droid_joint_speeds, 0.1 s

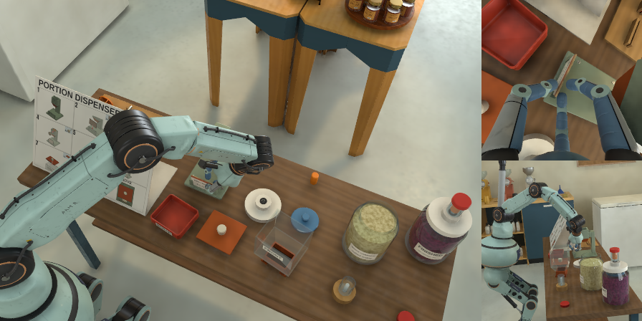R joints 37 49 73 30 77 -53, 448 -240 64, -6 54 -84, 100 3 -4, 17, tips 0 -16 146, 14 9 146, -14 8 146. Torso joints 210. Base. Camera -179 -622 1203, 53 24 -82, 44 -90 2

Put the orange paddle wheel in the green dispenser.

[0.08, -0.17, -0.03, -0.03, 0.11, 0.00, 0.87, 0.000, 0.000, 0.000, 0.000, 0.000, 0.000, 0.000, 0.000, 0.000, 0.000, 0.000, 0.000, 0.00]
